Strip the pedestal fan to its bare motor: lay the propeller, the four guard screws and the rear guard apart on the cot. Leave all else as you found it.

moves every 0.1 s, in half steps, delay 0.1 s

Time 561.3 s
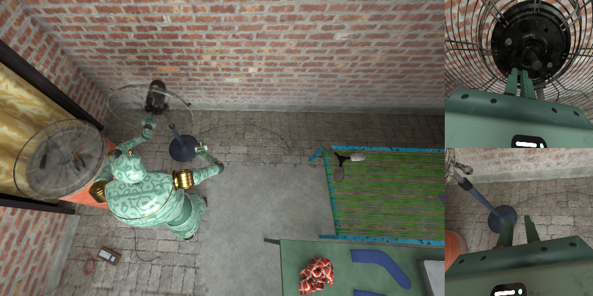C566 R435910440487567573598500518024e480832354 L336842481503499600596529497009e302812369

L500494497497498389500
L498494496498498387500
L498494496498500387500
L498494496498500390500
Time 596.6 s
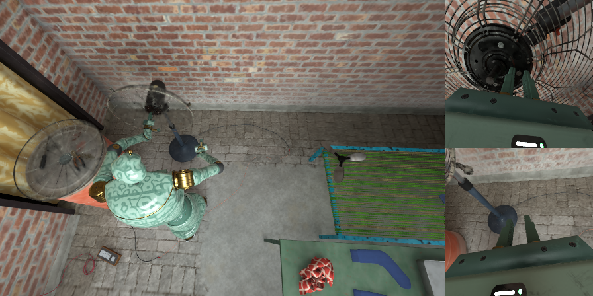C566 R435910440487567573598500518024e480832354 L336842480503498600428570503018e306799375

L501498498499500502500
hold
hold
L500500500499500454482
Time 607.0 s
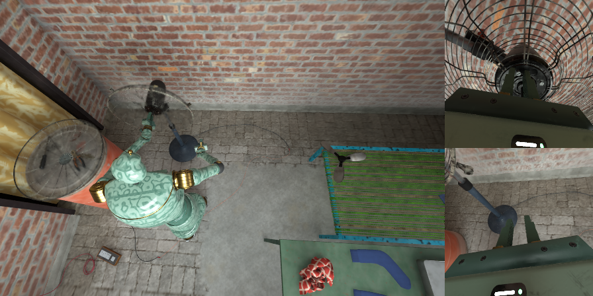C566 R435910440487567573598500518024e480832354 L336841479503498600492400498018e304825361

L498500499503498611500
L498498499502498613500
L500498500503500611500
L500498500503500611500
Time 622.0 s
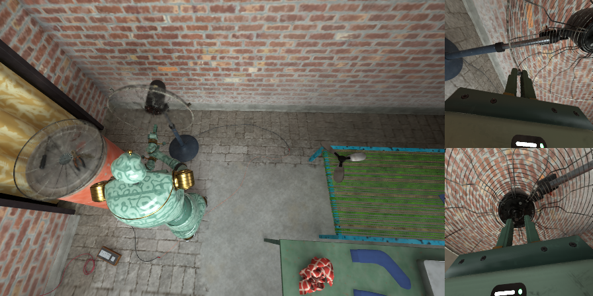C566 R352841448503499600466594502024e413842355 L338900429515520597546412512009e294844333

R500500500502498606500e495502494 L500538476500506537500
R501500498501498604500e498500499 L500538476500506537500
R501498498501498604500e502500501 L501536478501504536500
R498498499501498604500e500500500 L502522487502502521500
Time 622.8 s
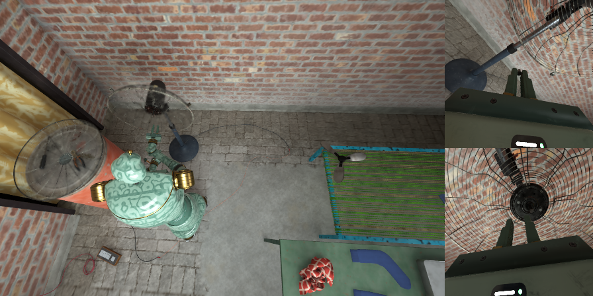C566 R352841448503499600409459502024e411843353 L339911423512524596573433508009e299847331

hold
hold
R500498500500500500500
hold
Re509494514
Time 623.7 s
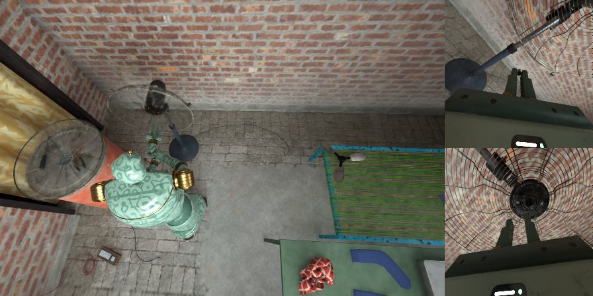C566 R352841448502499600413450501024e413842356 L339911423512524596573432508009e299847331

B501500500
B505500500
B511500500
B517499499
R500502503 B522499499
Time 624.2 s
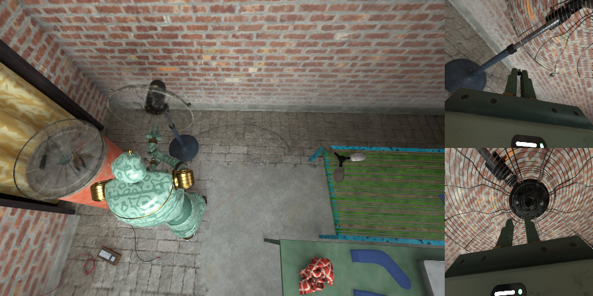C566 R352841450502498600413450501024e413842358 L338911425512524596573432508009e299847333

B523499499
B521499500
B517500500
L500498497 B512500500
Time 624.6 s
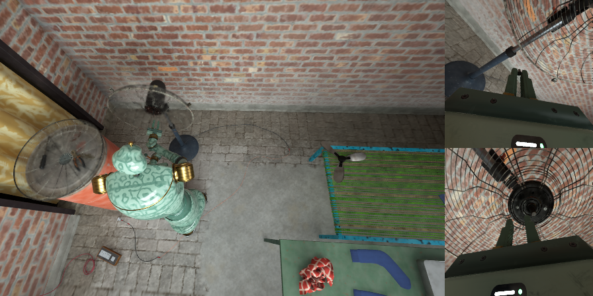C566 R351842461503499600413450502024e412842369 L337911436512524596573432508009e298847345

hold
hold
hold
hold
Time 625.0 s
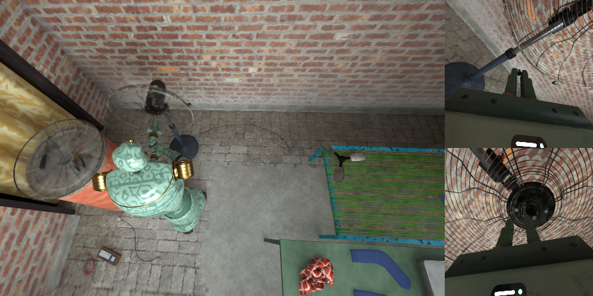C566 R351841463503498600413450502024e412842370 L337911437512524596573432508009e297847346

hold
R506502526500500500495
R512502551
R512502555
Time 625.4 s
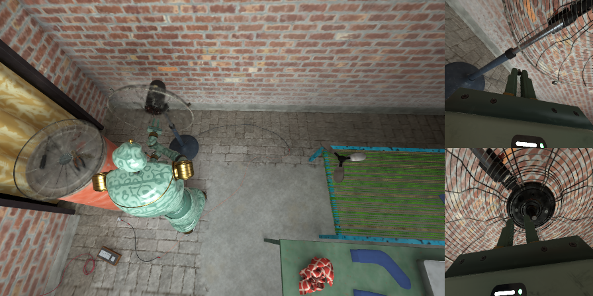C566 R352842466503498600413450502019e411840374 L337911437512524596573432508009e297847346

R509502549
R505500541
R502498534
R500500520
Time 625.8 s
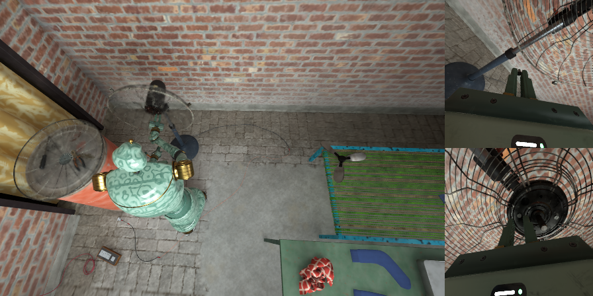C566 R353842477503498600413450502019e409835379 L337911437512524596573432508009e297847346

R501500506
hold
hold
hold
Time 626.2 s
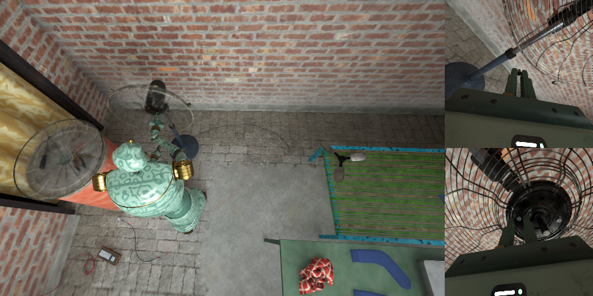C566 R353842478503498600413450501019e409834379 L337911437512524596573432508009e297847346

R501500506
R499500509
R500498510
R501500508
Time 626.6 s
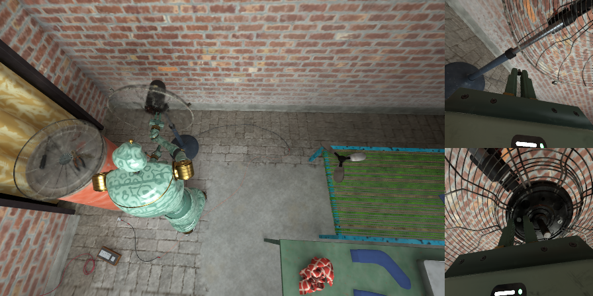C566 R353842480503498600413450502019e408833380 L337911437512524596573432508009e297847346

R501500506
hold
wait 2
R500498503
R501498506
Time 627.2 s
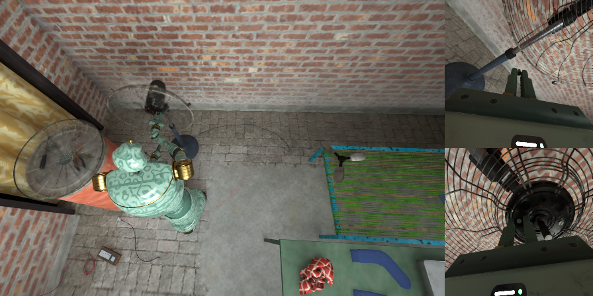C566 R353842481503498600413450502019e408832381 L337911437512524596573432508009e297847346

hold
hold
R502498501500500500481
R501498498
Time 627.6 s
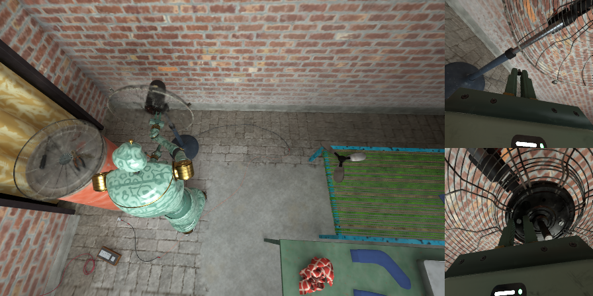C566 R353842481503498600413450501019e408832381 L337911437512524596573432508009e297847346

hold
hold
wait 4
R501500498499502454500
R503500500498502407500e509492514
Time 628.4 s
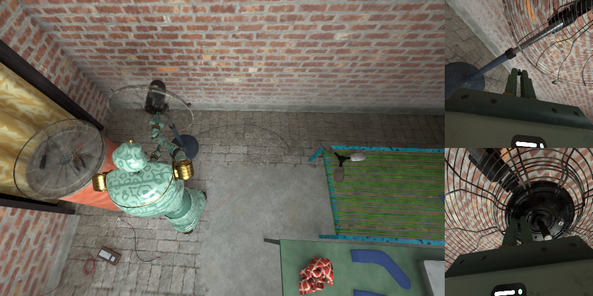C566 R353842481503498600412453502009e408832381 L337911437512524596573432508009e297847346

R503500500498502390500
R503500500500502388500
R504500498498504387500
R504500498498504387500e511490518
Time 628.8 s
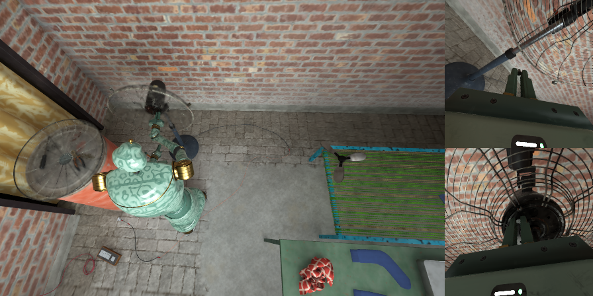C566 R353842481502498600406533503009e410830384 L337911437512524596573432508009e297847346

R504500498498502390500
R506500499500502388500
R506498499500504388500
R506498499500504388500
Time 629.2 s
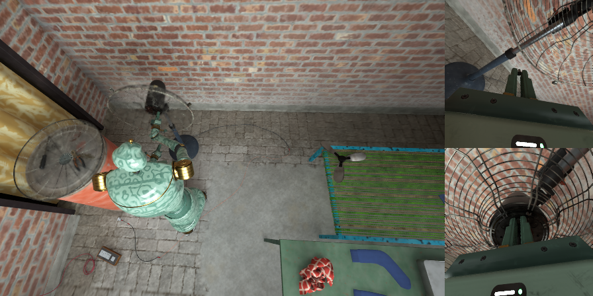C566 R353842481502498600462592502009e412828388 L337911437512524596573432508009e297847346

R504498498500504388500e507482517
R504498498500504388500
R504496498500504388500
R504496498498502390500
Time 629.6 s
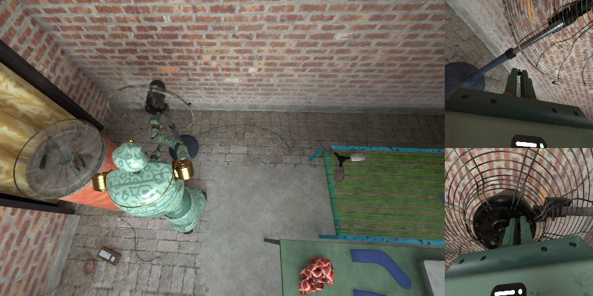C566 R353842481502499600543590500009e413824391 L337911438512524596573432508009e297847346

R504496498500502388500
R504494498500502388500e501476518
R504494498501504390500
R503494500501502390500
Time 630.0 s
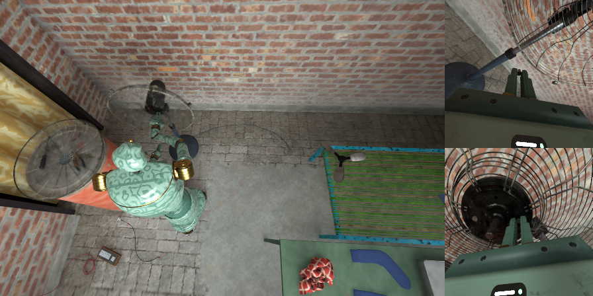C566 R353842480502500600596529498009e413820394 L337911438512524596573432508009e297847346

R503494500500502388500
R503494500500502388500e498474516
R503494500501502390500
R501494498500502388500
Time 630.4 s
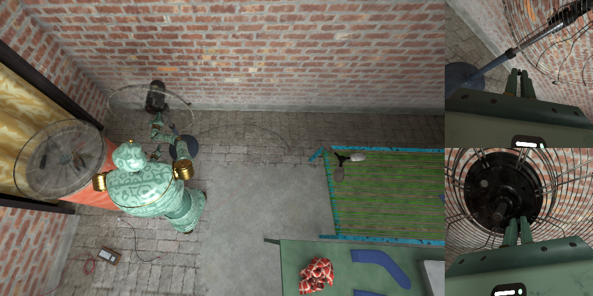C566 R353842480503500600590457497009e413817397 L337911438512524596573432508009e298847346

R500494500500502388500
R500494500500500388500
R500494500500500388500e492470514
R500496500500502398500
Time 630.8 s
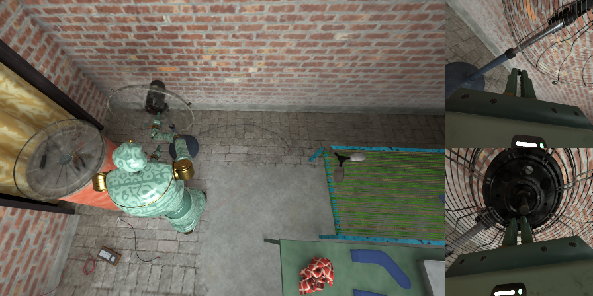C566 R353842480503499600518402499009e411810400 L337911437512524596573432508009e298847346

R500496500500502436500
hold
hold
R500496500500498500500
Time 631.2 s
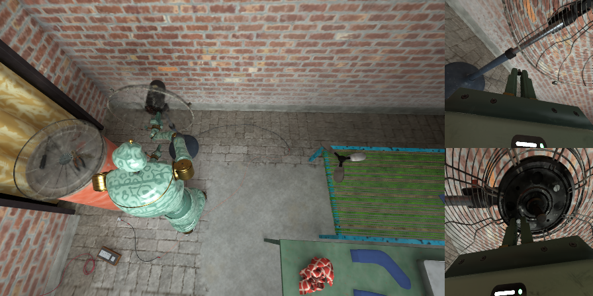C566 R353842480503499600479402500009e410808400 L337911437512524596573432508009e298847346

hold
hold
R500496500503500547510
R500496500503498594509
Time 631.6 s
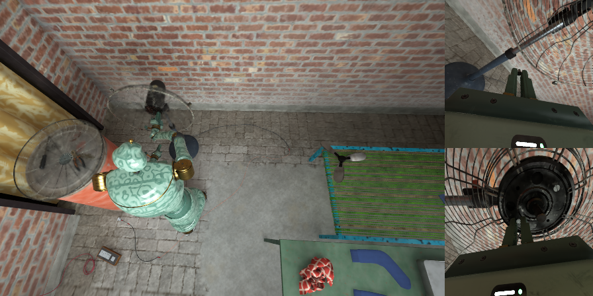C566 R353842480502499600479402500009e411808401 L337911437512524596573432508009e298847346

R500500500502498610500
R503504500500498612500
R503502500500498612500e509520491
R503500500503496611500
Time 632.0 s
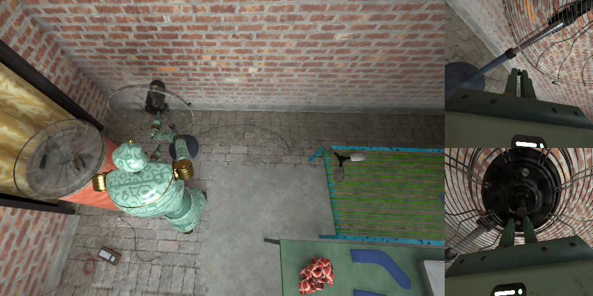C566 R353842480503499600561420498017e413814398 L337911437512524596573432508009e298847346

R501500498503496611500
R501500498502498610500
R500500500502498610500
R500500500502498613500e499518487
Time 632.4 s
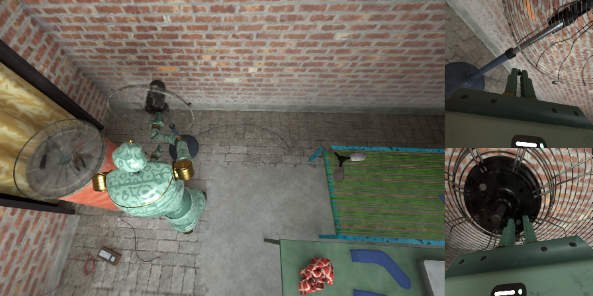C566 R353842480503499600600491497018e413820395 L337911437512524596573432508009e298847346

R501500498502498613500
R501500498502498613500
R501500498502498610500
R500498500502498610500
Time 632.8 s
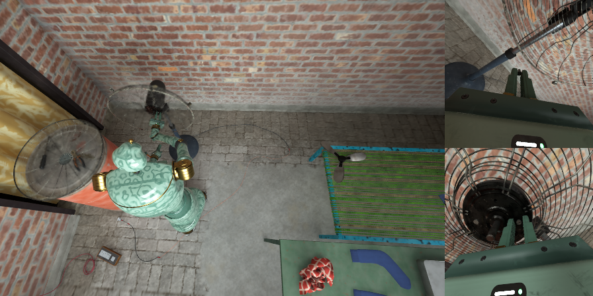C566 R353842480503499600573569499018e413824392 L337911437512524596573432508009e297847346

R500498500503498611500e497514488
R501500498503498611500
R501500498502496610500
R500500500500496612500
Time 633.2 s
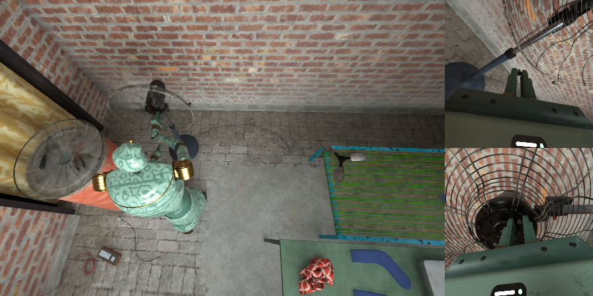C566 R353842480503498600508600501018e413826389 L337911437512524596573432508009e297847346

R500500500502498613500
R498500499503498611500
R501500498502498610500e494508488
R501498498500496612500
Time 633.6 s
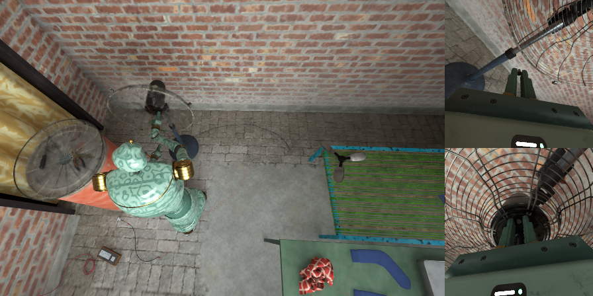C566 R353842480503498600424565503018e411830385 L337911437512524596573432508009e297847346

R501498498502496613500
R500500500502498613500
R500500500502498610500
R500500500502498603500
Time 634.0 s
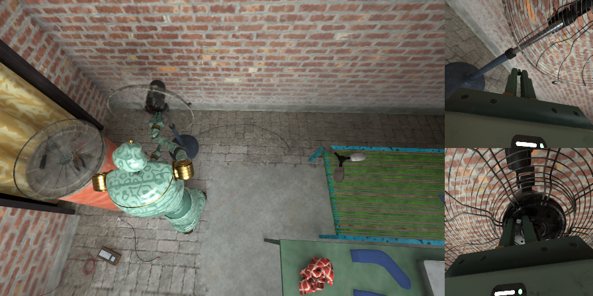C566 R353842480503499600401487503018e408832382 L337911437512524596573432508009e297847346

R503500500500498564500
hold
R501498498500500503500
hold
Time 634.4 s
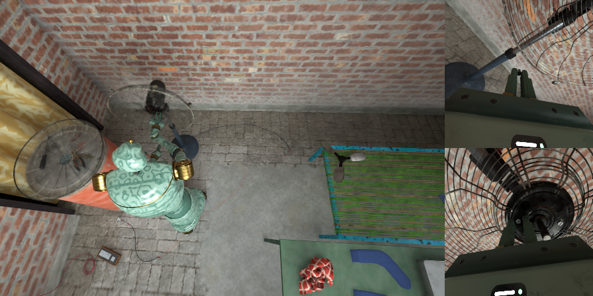C566 R353842480502499600413450502018e408833380 L337911437512524596573432508009e297847346

R500500500
hold
hold
R501498498499502454482e507494510
R501498498498502407500
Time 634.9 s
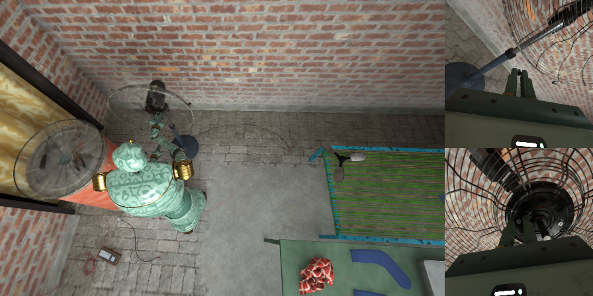C566 R353842480503499600408462502009e408833381 L337911437512524596573432508009e297847346

R500498500498502390500
R502498501500502388500
R502498501500502388500
R502498501500502388500e511488518
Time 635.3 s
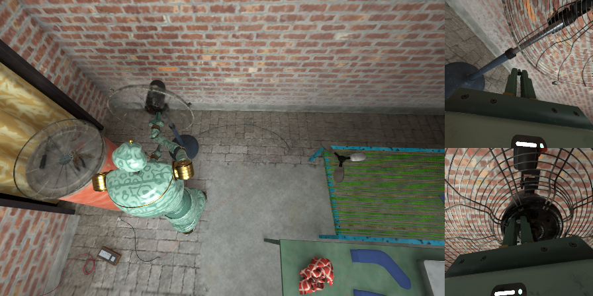C566 R353842480503499600410543503009e410831384 L337911437512524596573432508009e297847346

R502498501500502388500
R502498501500502388500
R502498501498502390500
R504498501498502390500e510484520
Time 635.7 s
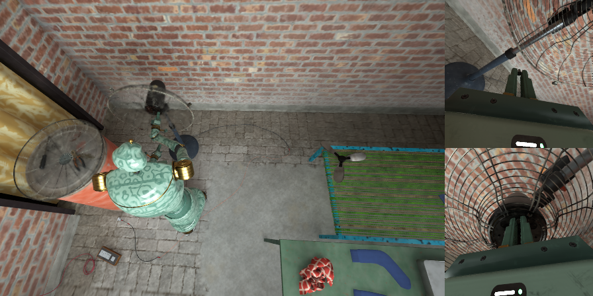C566 R353842480502499600471596502009e412828387 L337911437512524596573432508009e297847346

R504498501500502388500
R504498501500504388500
R504498501500504388500
R504498501500502388500e503478520
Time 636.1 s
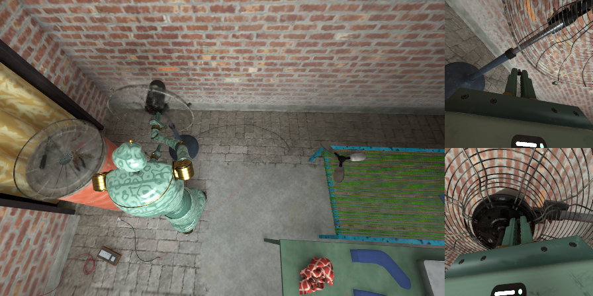C566 R353842480502499600552586500009e413825391 L337911437512524596573432508009e297847346

R504496501500502388500
R503496502500504388500
R503496502500504388500
R503496502500502388500
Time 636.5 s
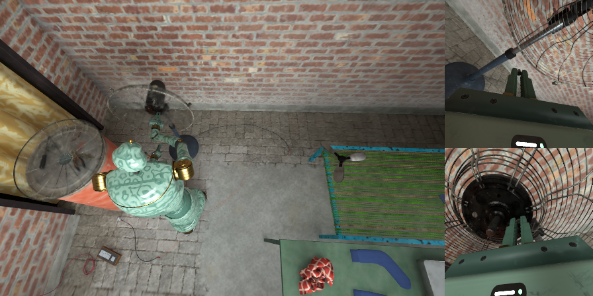C566 R353842480503499600596528498009e413821393 L337911437512524596573432508009e298847346

R503496502500502388500e501476518
R503496502500502388500
R503496502500502391500
R502496501498502390500
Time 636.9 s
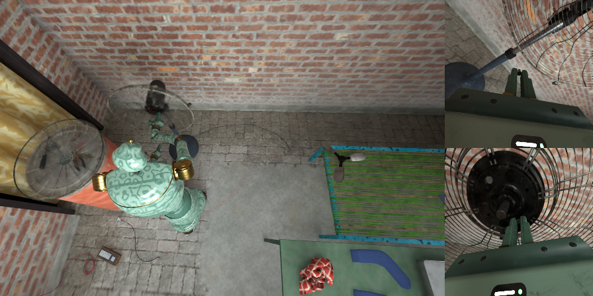C566 R353842480503499600579439497009e413816397 L337911437512524596573432508009e297847346

R502496501500502388500e492470514
R502496501500502388500
R502498501498502390500
R503498502498502397500
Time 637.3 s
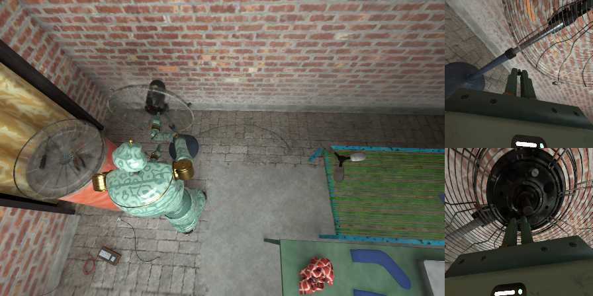C566 R353842480503499600508400499009e411810400 L337911437512524596573432508009e297847346

R503498502500500436500
R503498502499500477500
hold
hold
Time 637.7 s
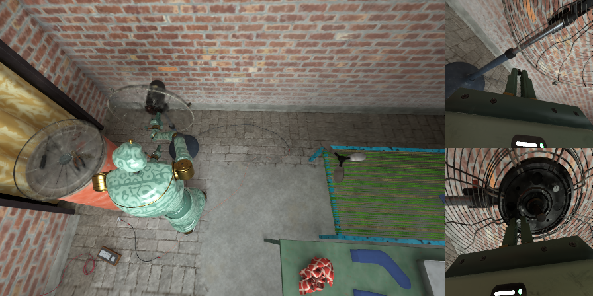C566 R353842480502499600478402499009e411809401 L337911437512524596573432508009e297847346

R502498501500500547510
R502498501501498594509
R502498501502498613500e507522490
R500500500502498613500
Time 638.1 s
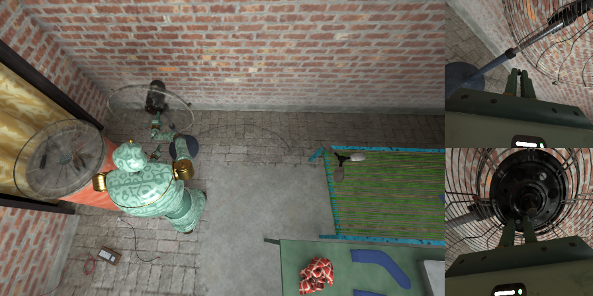C566 R353842480502499600532405498018e413812399 L337911437512524596573432508009e297847346

R500500500502498613500
R501500498502498613500
R501500498502498613500
R500500500503498611500e501518488
